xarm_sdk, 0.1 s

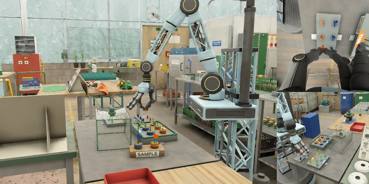R 485 -79 79, 5 2 -100, 96 28 5, 0, tips 0 -11 175, 30 114 166, 0 10 177, -30 114 166. Base. Camera 549 1517 451, -1 -99 -16, -100 1 -1
arm.set_servo_cartesian([484.9, -79.0, 78.6, 177.0, -0.2, 106.5])
arm.set_gripper_position(0)
arm.move_thumb(0.0, -11.2, 175.0)
arm.move_index(30.3, 114.1, 165.9)
arm.move_middle(0.0, 9.9, 177.0)
arm.move_ring(-30.3, 114.1, 165.9)
base.move(0.0, 0.0, 0.0)

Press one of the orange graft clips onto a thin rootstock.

arm.set_servo_cartesian([476.7, -25.4, 101.5, 176.6, -0.4, 107.0])
arm.set_gripper_position(3)
arm.move_thumb(0.0, 0.5, 169.2)
arm.move_index(30.3, 117.1, 163.5)
arm.move_middle(0.0, -5.0, 170.1)
arm.move_ring(-30.3, 117.1, 163.5)
base.move(0.1, 0.0, 0.0)
